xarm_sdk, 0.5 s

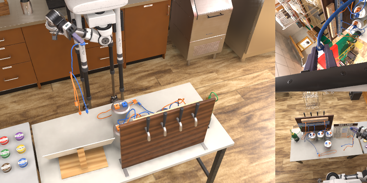R 681 -237 1463, 76 51 -40, -50 7 -86, 17. Base. Camera 2066 -445 2450, -66 26 -71, 36 93 1
arm.set_servo_cartesian([681.3, -236.8, 1463.0, -115.0, 17.9, -64.6])
arm.set_gripper_position(135)
base.move(0.0, 0.0, 0.0)

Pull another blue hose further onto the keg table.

arm.set_servo_cartesian([681.1, -236.8, 1463.3, -115.0, 17.8, -64.6])
arm.set_gripper_position(4)
base.move(0.1, 0.0, 0.0)
